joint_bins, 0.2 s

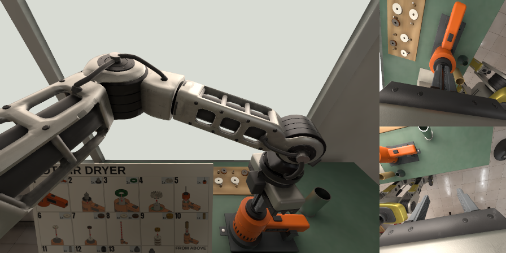R joints 76 112 -52 131 -69 105 11, 220 -410 1133, 0 1 -100, 21 -98 -1, 67. L joints 98 -8 -102 90 -82 77 21, 328 -120 990, 0 0 -100, -97 -24 0, 5. Torso joints 472. Base. Head 9 37. Camera 125 14 1359, 79 13 -61, 16 -99 0

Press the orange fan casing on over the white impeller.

128 127 128 127 128 128 128 156 125 127 125 127 126 126 128 0 128 128 128 128 128 128
